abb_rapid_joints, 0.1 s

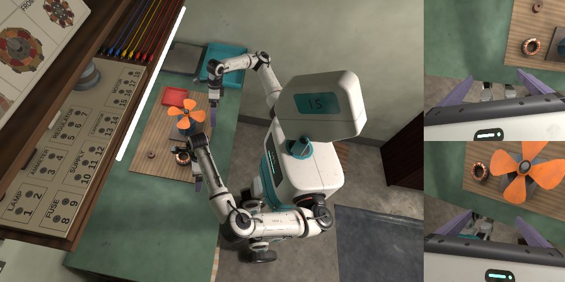R joints 101 85 -80 118 -66 99 -134, 339 -338 1072, -1 26 -97, -15 -95 -26, 128. L joints 109 8 -91 83 108 -94 75, 440 -18 1080, 0 0 -100, 0 -100 0, 128. Torso joints 390. Base. Camera 484 462 2103, -10 -53 -84, -99 9 6
T_ROB_R: MoveAbsJ [100.5,85.2,-79.7,117.5,-66.4,99.3,-134.2], vmax, fine, tool0;
T_ROB_R: g_MoveTo 128.0;
T_ROB_L: MoveAbsJ [108.8,8.1,-91.5,82.5,108.3,-93.6,74.8], vmax, fine, tool0;
T_ROB_L: g_MoveTo 128.0;
Set_torso [389.6];
Set_base [0.0,0.0,0.0];

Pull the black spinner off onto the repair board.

T_ROB_R: MoveAbsJ [120.0,81.2,-99.7,115.4,-67.2,99.7,-132.8], vmax, fine, tool0;
T_ROB_L: MoveAbsJ [109.1,8.1,-91.3,82.4,108.5,-93.8,74.8], vmax, fine, tool0;
Set_torso [387.9];
Set_base [-0.1,0.0,0.0];
